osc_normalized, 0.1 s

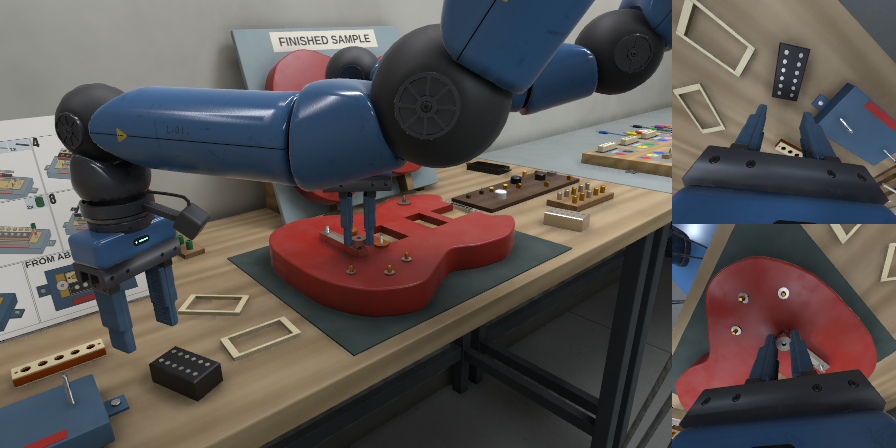R 497 106 80, 0 0 -100, 75 66 0, 20. L 541 417 60, 0 0 -100, -24 97 0, 48. Base. Camera 58 587 340, 67 -66 -35, -72 -70 -5

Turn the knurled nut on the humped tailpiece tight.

[0.001, 0.002, -0.001, -0.002, -0.001, -0.328, 0.76, 0.000, 0.000, 0.000, 0.000, 0.000, 0.000, -0.02, 0.000, 0.000, 0.000]
